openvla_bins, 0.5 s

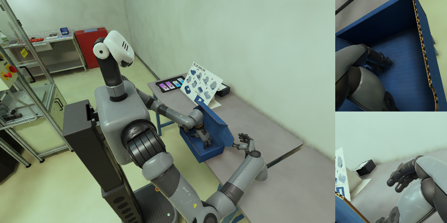R 397 165 878, -45 -19 87, 82 -46 32, 59, tips 17 9 124, 27 85 124, 6 85 125, -16 85 121. L 212 199 1023, -11 51 86, -77 -59 25, 96, tips 17 13 122, 29 -106 123, 6 -106 125, -18 -107 121. Base. Camera 1737, -5 -76 -64

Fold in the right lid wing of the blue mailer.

85 127 127 134 134 120 164 128 126 128 128 128 128 128 128 128 128 128 128 128 130 131 119 135 119 255 128 128 128 128 128 128 128 126 128 128 128 128 128 128 128
